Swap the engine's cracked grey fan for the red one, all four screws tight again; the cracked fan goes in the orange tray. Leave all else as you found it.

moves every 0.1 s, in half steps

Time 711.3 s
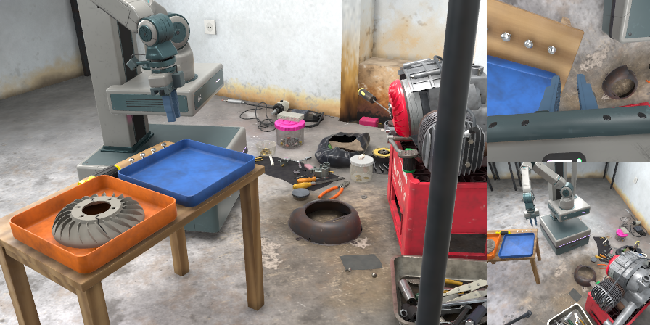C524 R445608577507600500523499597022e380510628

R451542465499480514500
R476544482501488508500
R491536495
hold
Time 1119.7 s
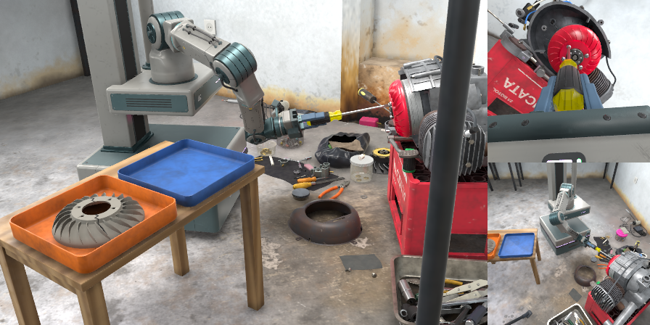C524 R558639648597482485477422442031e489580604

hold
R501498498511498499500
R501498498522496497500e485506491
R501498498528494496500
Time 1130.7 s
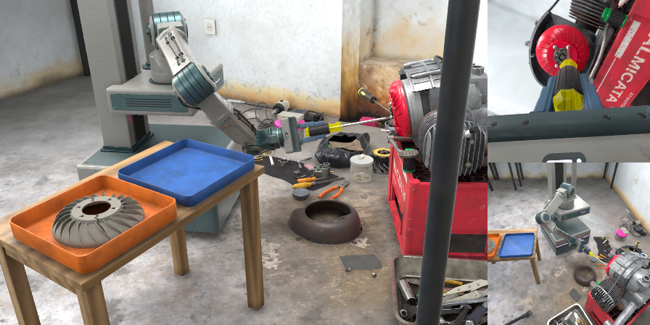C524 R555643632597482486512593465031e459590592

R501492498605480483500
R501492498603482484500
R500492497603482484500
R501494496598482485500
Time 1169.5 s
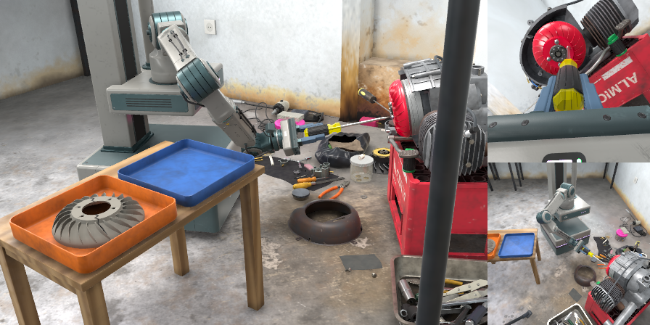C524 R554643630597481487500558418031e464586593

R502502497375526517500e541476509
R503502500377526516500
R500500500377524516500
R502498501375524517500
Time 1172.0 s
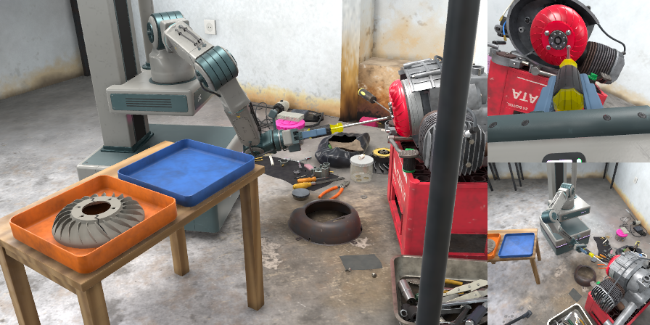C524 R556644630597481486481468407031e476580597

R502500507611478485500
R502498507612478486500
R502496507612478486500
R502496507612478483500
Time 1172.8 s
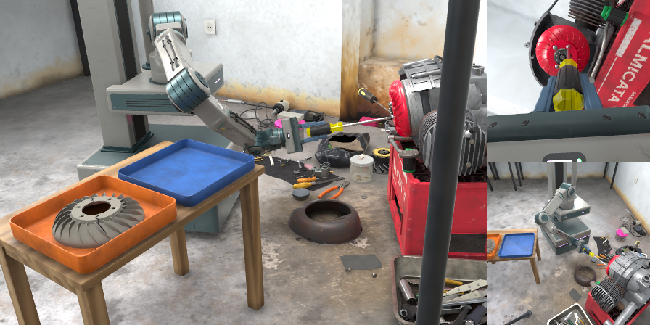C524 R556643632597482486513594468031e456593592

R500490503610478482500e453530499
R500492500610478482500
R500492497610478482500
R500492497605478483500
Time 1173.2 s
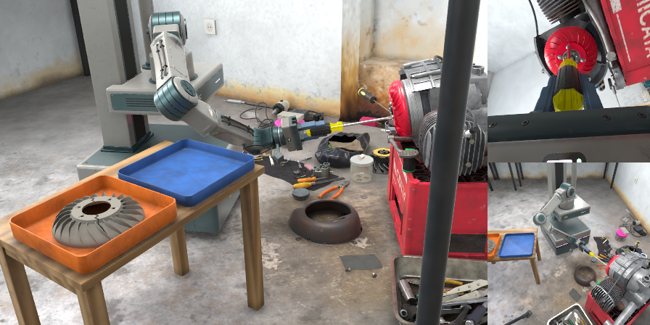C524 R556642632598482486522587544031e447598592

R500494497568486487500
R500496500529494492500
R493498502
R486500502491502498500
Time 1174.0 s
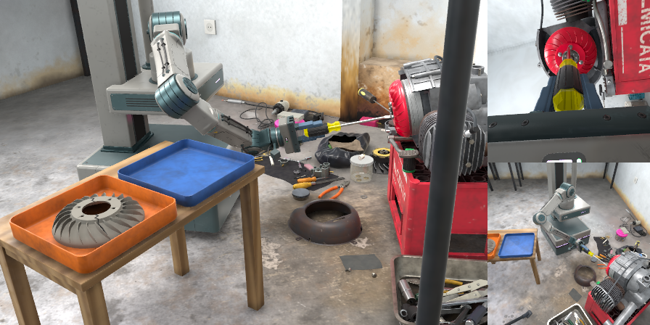C524 R554642631597481487520598503031e448596592

R502504494375524517500
R502502494375524517500
R502502494375526517500e543466500
R502504494377526516500
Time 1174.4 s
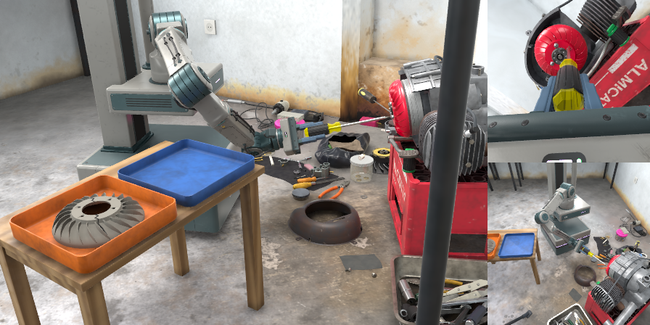C524 R554643630597481487502566425031e458589592

R501502496377524516500
R500502497375524517500
R500500497375526517500
R501500498377526516500
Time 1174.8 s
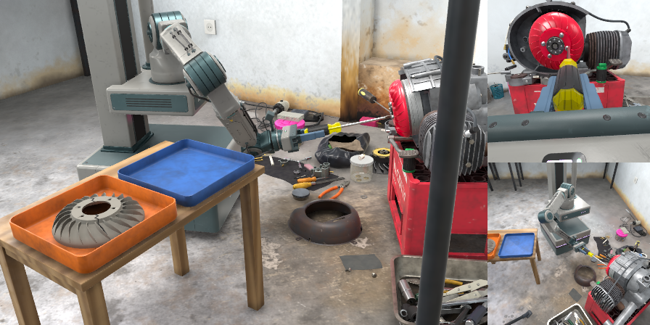C524 R554643629597481487484485403031e468582594

R502500501377524516500
R503500500384524516500
R503500500415518512500
R506498499452510506500
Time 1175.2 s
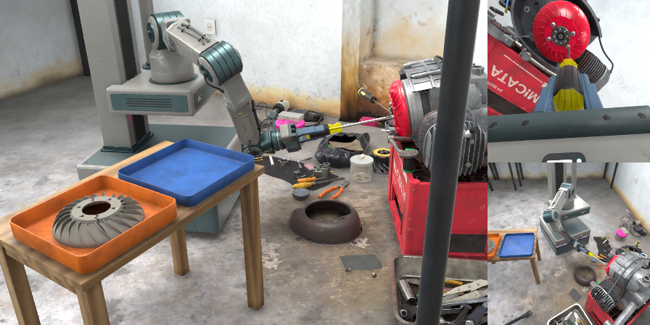C524 R555643629597481487477425438031e479577598

R504500501
R503500502494502501500
R503500502
R502502504
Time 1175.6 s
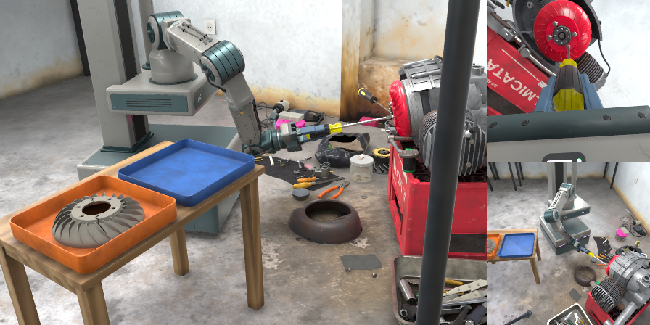C524 R555643630597481486476422442031e481577599

R502502504
R504502505
hold
R503502502
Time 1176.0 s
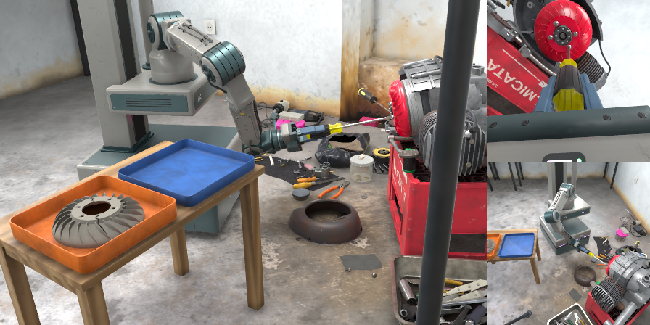C524 R555644630597481486476422442031e481577599

R506498499
R508496496e495494496
R506494495
R508496496
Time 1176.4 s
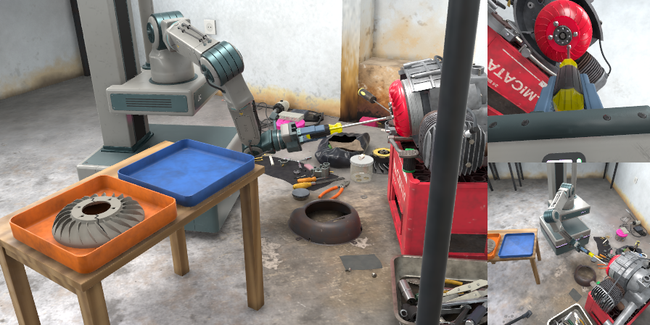C524 R555643630597481487477422442031e480577599

hold
hold
R504496498
R502496497
R501496496
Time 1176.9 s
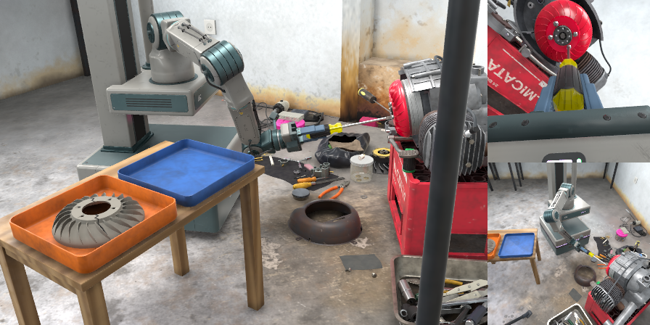C524 R555643630597481487477422442031e480577598

R501496496501500498500
R501496496
R501496496
R501496496
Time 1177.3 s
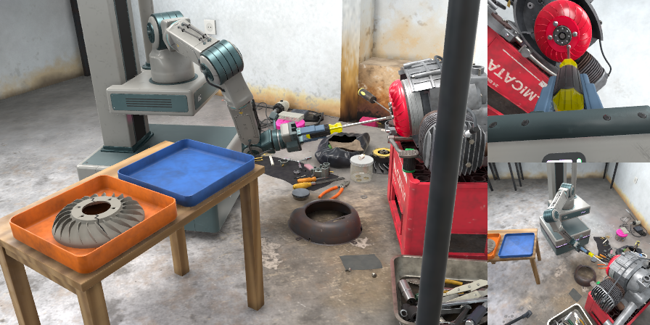C524 R555643629597482487478422442031e480576598

R501496496
R499496494
hold
R504500501
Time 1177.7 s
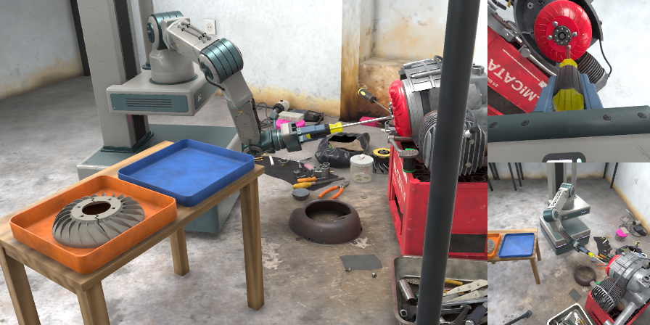C524 R555643629598482488478422442031e480575598

R508502506
hold
hold
R503498500
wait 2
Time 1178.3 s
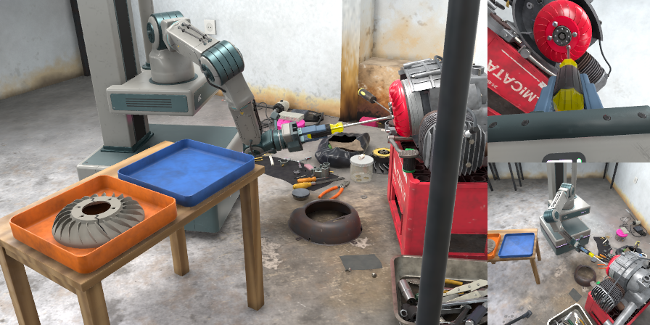C524 R556643629597481487477422442031e480577599

R503502502542492495500
R502504504585484488500
R504504505611478485500
R502500507612478486500e446532481
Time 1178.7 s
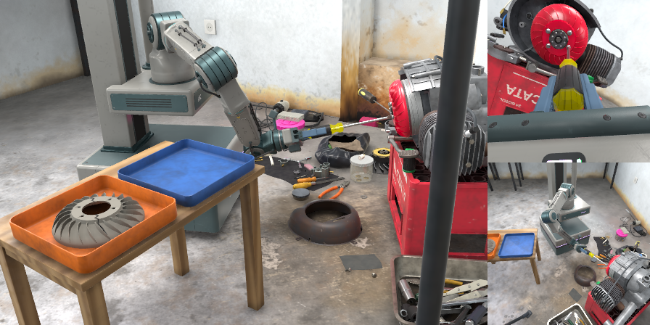C524 R556644630597480487479459411031e475581596

R502498507612478486500
R502498507612478486500
R502498507611478485500
R502496507611478485500e451534492
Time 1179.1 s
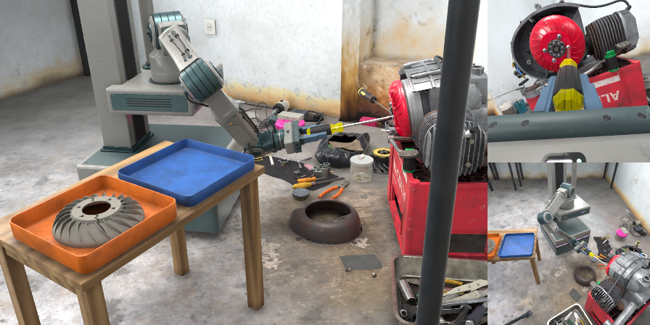C524 R556644631597481486493535407031e465587593

R502494507611478485500
R501494506611476485500
R500492503612476483500
R500492503610476482500
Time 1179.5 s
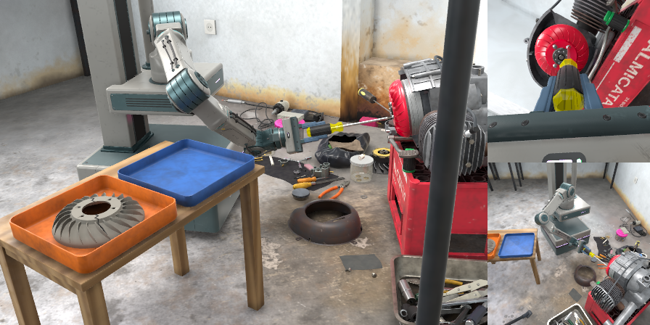C524 R556643632597482486511590459031e455594592

R500492503610478482500
R500492500610478482500e455532503
R500490497610478482500
R500492497605478483500e483508499
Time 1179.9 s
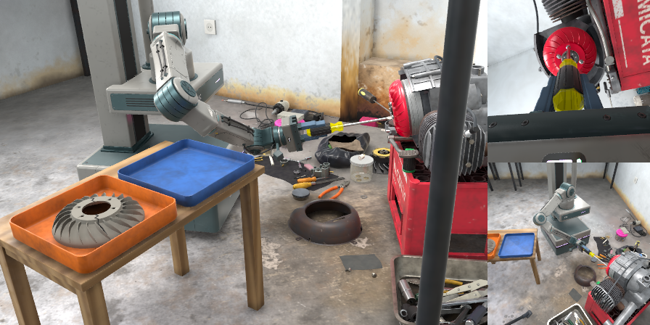C524 R556642632598483486521591535031e446599592

R501494498568486487500e506496499
hold
hold
R500496500500500497500
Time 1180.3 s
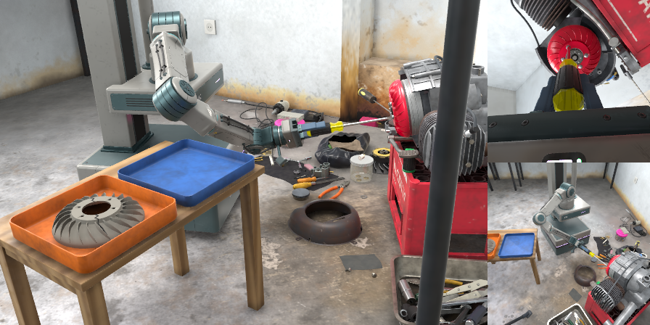C524 R556642632598483486522575562031e446598592

hold
hold
R493500499
R486502502491500498500
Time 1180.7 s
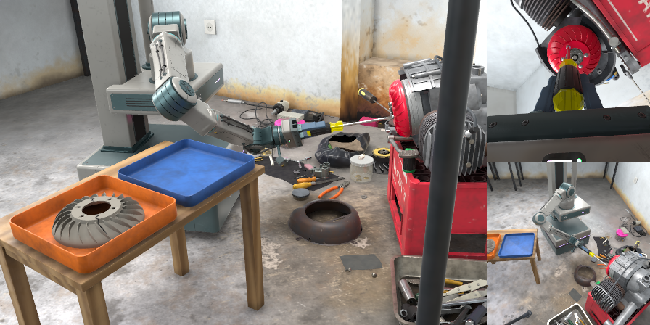C524 R556641632598482486522575562031e446598592

R488504499452510503500
R495504496409518510500
R502504494382524515500
R502504494375524517500
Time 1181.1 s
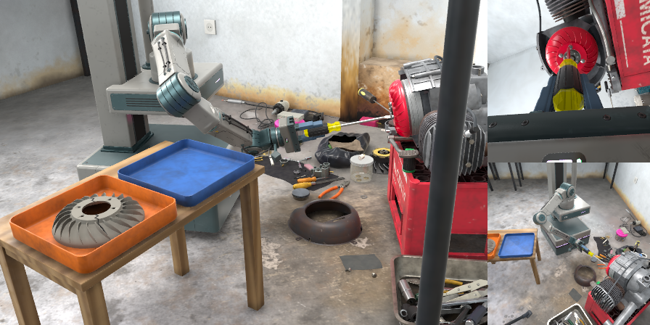C524 R554642631597481487521597514031e451594592

R502502494375524517500
R501502496375526517500
R501504496375526517500
R502504494375526517500
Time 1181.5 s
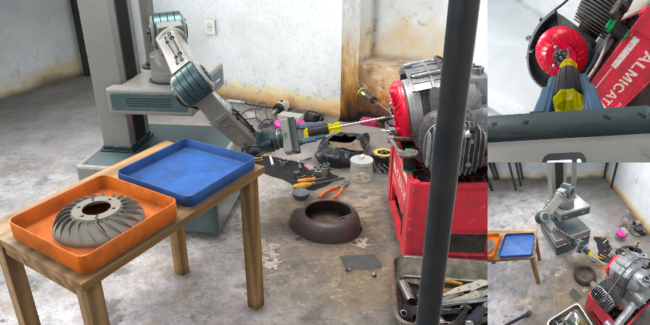C524 R554643630597481486505573432031e461587592

R502502494375524517500
R502502497375524517500
R501502498377524516500
R500500500377524516500
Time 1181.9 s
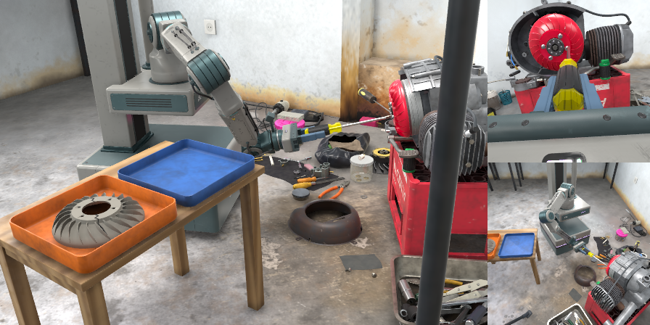C524 R555643629597481487486496401031e472581595

R500498500377526516500
R502500501384524516500
R504500501415518512500
R506498499452510506500
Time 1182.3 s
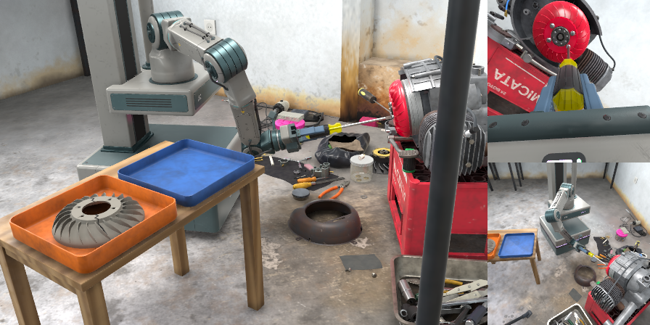C524 R555643629597481487477427435031e484575600

R504500498483504502500
R503502502494502501500
hold
R502500504
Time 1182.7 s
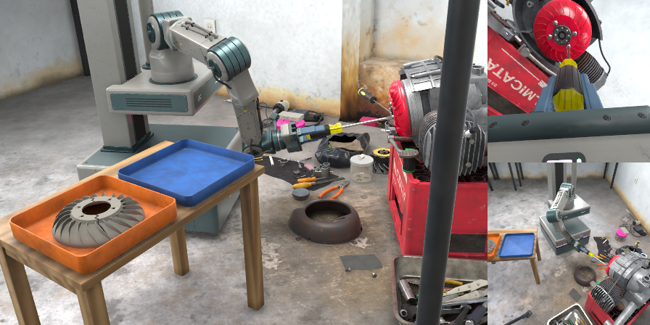C524 R555643629597481486476422443031e485575601

R502500504
R504500505
R502502504
R502502504502498501500
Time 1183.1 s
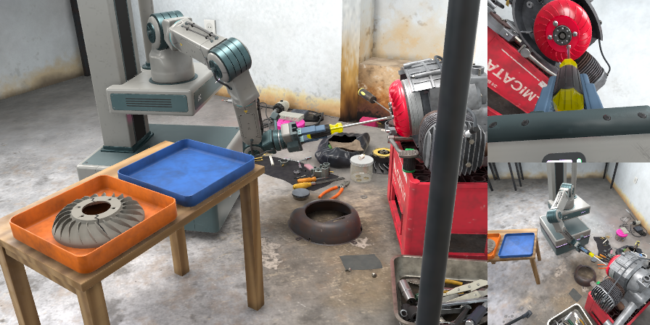C524 R556644630597480485476422442031e485576601

R503498500
R505496496500496503500
R504496495
hold
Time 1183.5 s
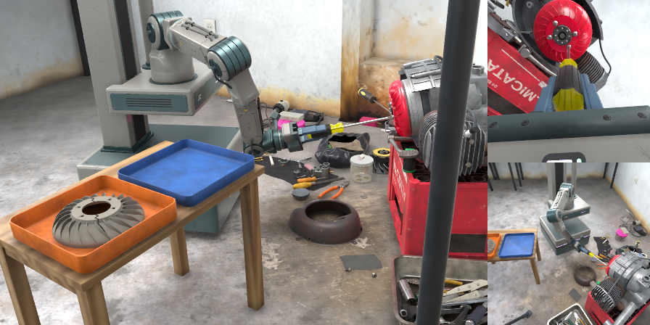C524 R556643629597481486477422442031e485575601

hold
R502500501538492494500
R502502504577484489500
R504502505599480486500e447530474
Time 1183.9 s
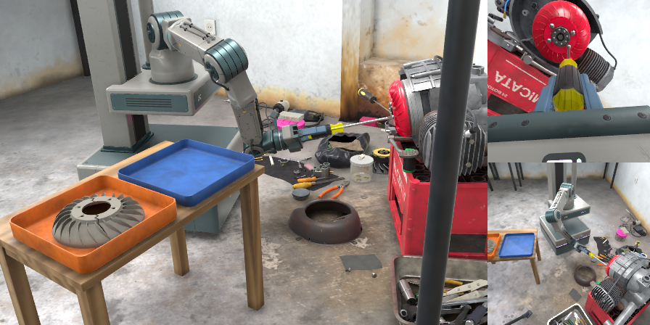C524 R556644630597481486478440423031e482577599

R502500507599480486500
R502500507599480486500
R502498507594480487500
R502498504571484490500
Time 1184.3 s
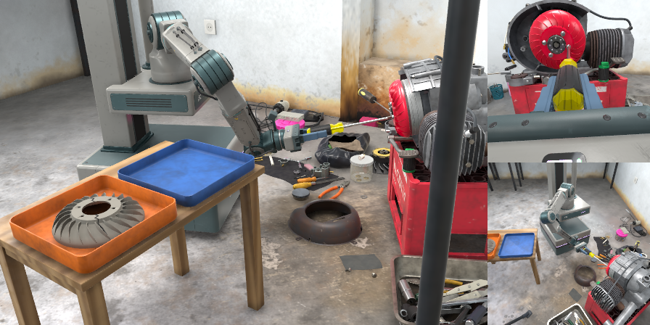C524 R556644631597482486486504401031e472583595

R502498504543490493500
R502498504529492495500
R500498503526492495500
R502498501526492495500
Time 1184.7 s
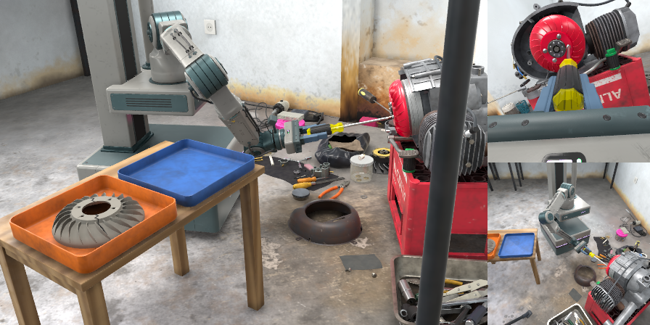C524 R556644631597482486492529405031e469585594

R502498504525494497500
R502496504524494496500
R502498501526492495500
R502498501526492495500
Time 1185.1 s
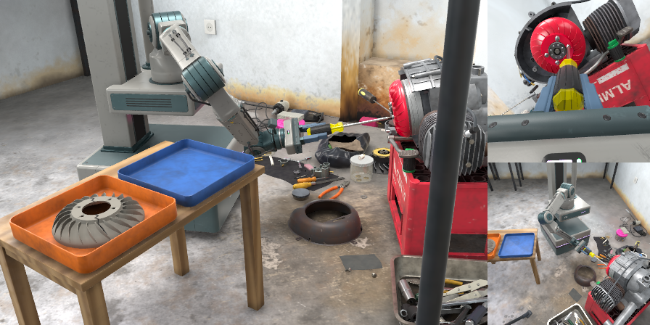C524 R557644631597482486496548413031e467586594

R502498501526492495500
R502496504524494496500
R500496503525494494500
R500496503526494495500e484512498
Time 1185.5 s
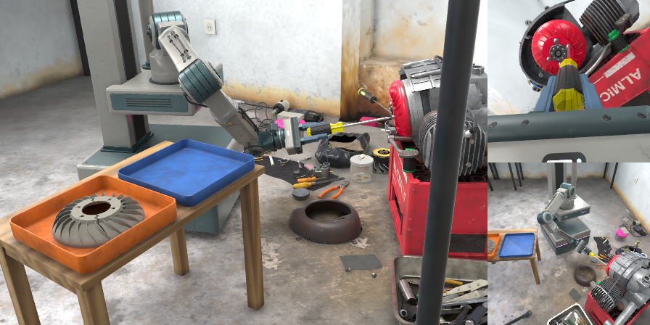C524 R557643632597482486500564423031e465587593

R502496501526492495500
R502498501525492494500
R502498501525494494500
R500496503525494494500
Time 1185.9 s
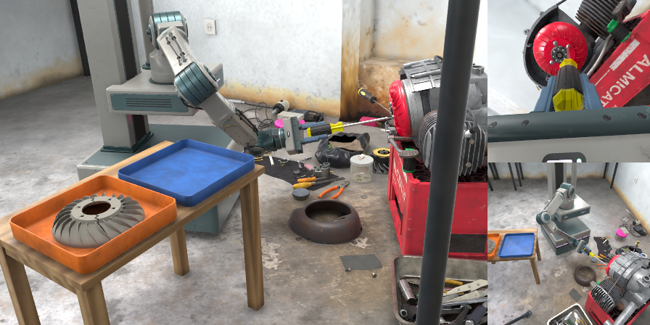C524 R557643632597482486505575434031e462589593

R500496503526494495500
R502496501526492495500
R502496501525492494500
R502496501525492494500
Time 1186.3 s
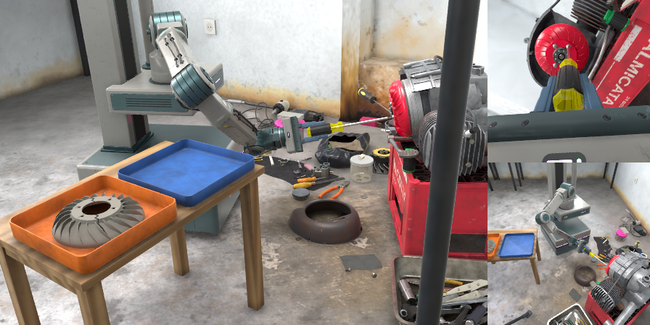C524 R556643632597482486509587452031e459590592

R502496501525494494500
R502496501528494494500
R502496501528494494500
R502496501526494492500
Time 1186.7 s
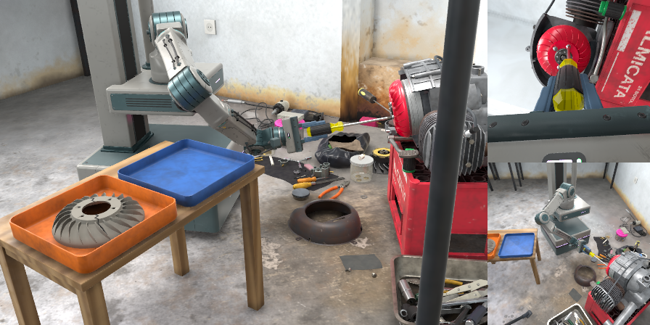C524 R556643632597482486513595470031e457592592

R500496500525494494500
R500496500525492494500
R500496500525492494500
R502496501525494494500
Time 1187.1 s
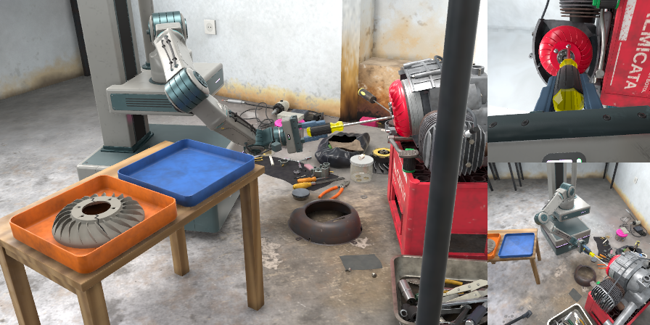C524 R556642632598482487516598486031e455593592

R500496500526494495500
R500496500528494494500
R501498498528494494500
R500498500525496494500
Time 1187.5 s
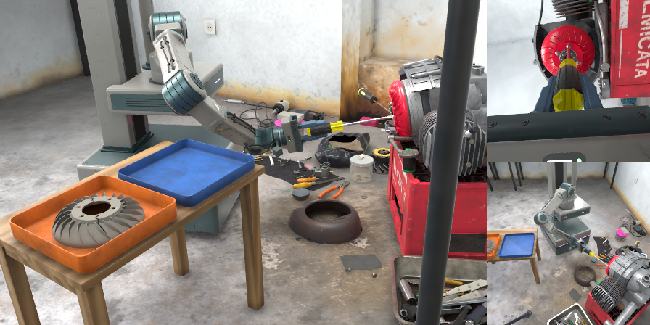C524 R556642632597482487519598508031e453594592

R500496500525496494500
R500496500526496495500
R501496498526494495500e483514502
R501496498526494495500
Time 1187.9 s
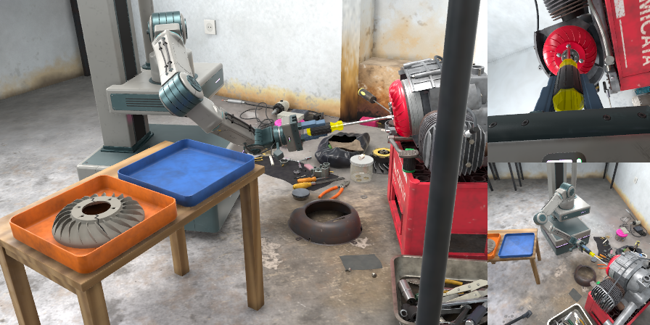C524 R556642632597482487521594526031e451596592

R501498498526494495500
R501498498526496495500
R501498498526496495500
R501496498526496495500
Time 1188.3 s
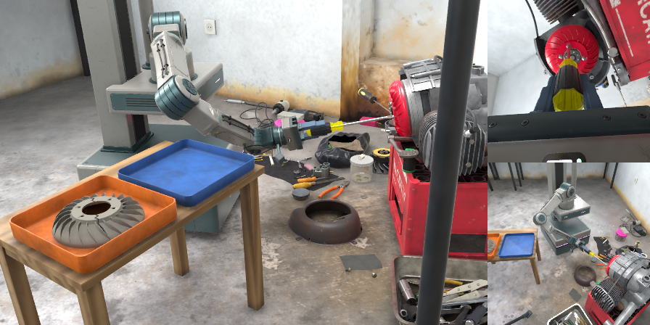C524 R556641632597482487522587544031e448597592

R501496498526496495500
R501498498526496495500
R501498498525496494500
R501498498515496497500
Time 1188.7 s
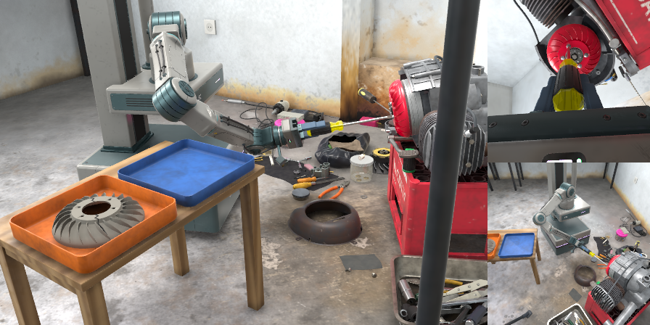C524 R556641632597482487523577560031e446599592

R501498498507498498500
hold
hold
hold
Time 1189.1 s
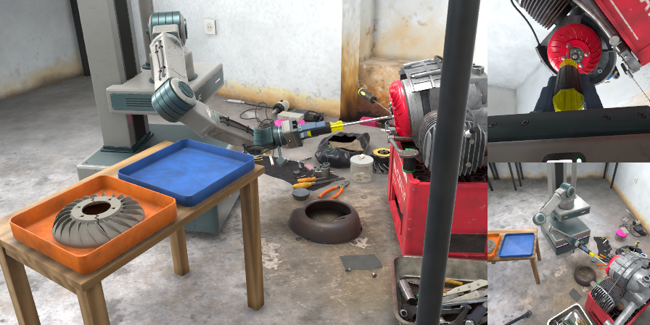C524 R556641632597481487522575562031e446599592

R493498502
R486500502492502501500
R487504500452510506500
R497506498407518512500
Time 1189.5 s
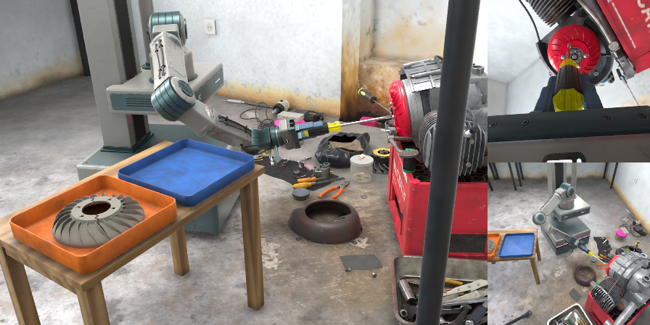C524 R554642632597481487523587545031e446598592

R502506497382524515500
R502504497377524516500
R502504497375524517500
R502504497375524517500
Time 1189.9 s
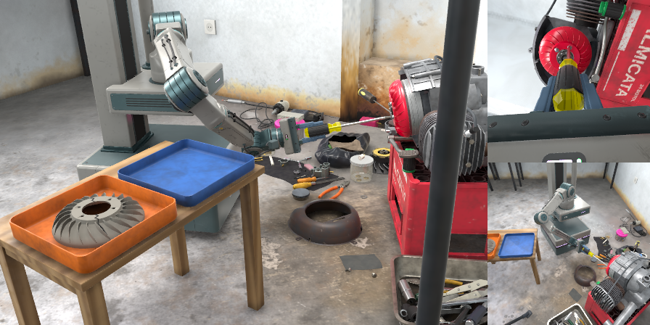C524 R555643631597481487512591460031e455592592

R501504496375526517500
R501504496377526516500
R502504497377524516500
R502502497375524517500
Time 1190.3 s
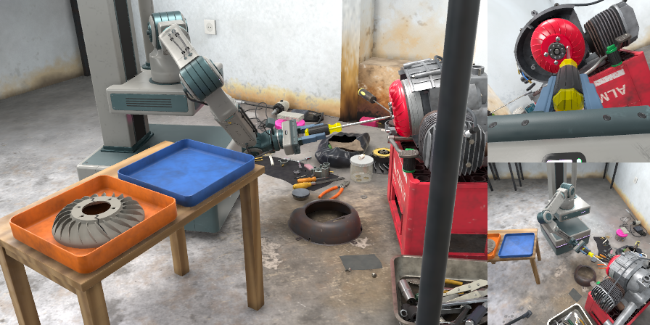C524 R555644630597481487493528404031e466585593

R501502498375524517500
R500500500375524517500
R502500501377524516500
R502500501382524515500e553476523
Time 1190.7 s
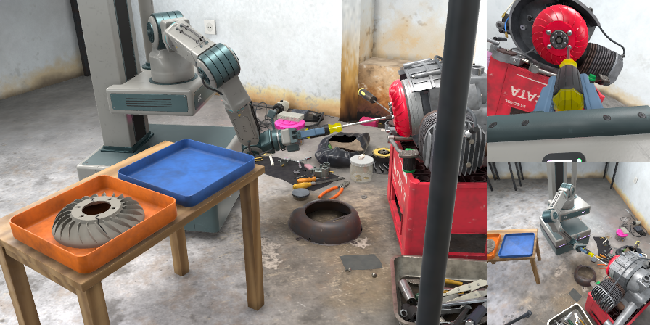C524 R555644630597481487479445419031e478578597

R504500498416518511500
R504498498452510506500
R504496498
R501496498494502501500
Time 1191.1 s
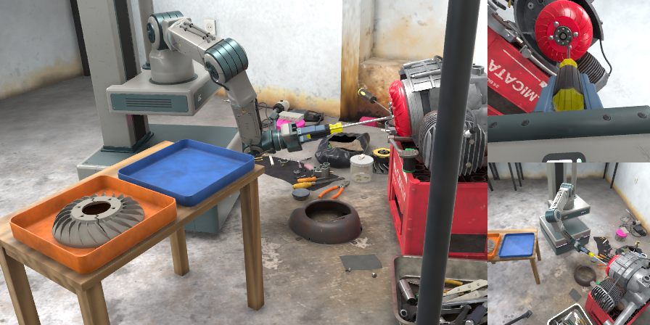C524 R555643630597481487477422442031e483576600

R501496496
hold
R499496494
hold
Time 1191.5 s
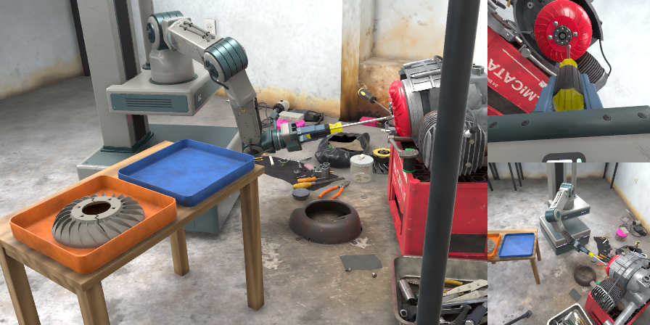C524 R555643629597482487477422442031e483575600

R501496496
R502498497
R506500499
R509500502
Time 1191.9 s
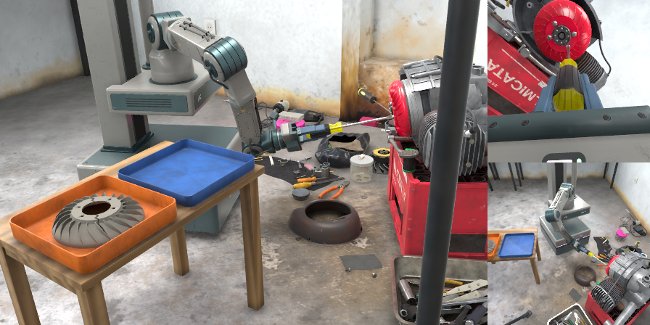C524 R555643629597481487477422442031e483575600

R510500503
hold
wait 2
R504500501
R503500502
